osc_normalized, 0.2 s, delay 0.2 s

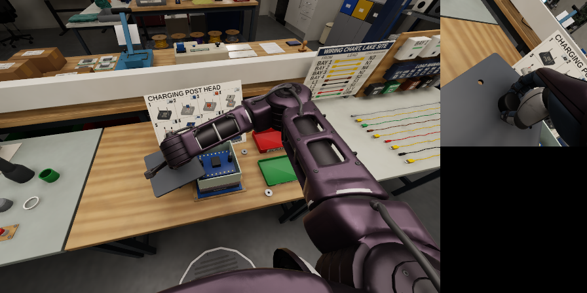R 448 74 179, 1 0 -100, 94 34 1, 25, tips 13 23 104, 20 61 106, 5 60 105, -8 34 48, -18 34 44. Base. Head -13 52. Camera 126 -18 643, 61 -14 -78, -22 -98 0

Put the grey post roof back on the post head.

[0.024, -0.296, 0.019, 0.011, 0.010, -0.149, 0.74, 0.000, 0.000, 0.000, 0.000, 0.000, 0.000, 0.000, 0.000, 0.000, 0.000, 0.000, 0.000, 0.000, 0.000, 0.000, 0.000, 0.000, 0.000, 0.000, 0.000]
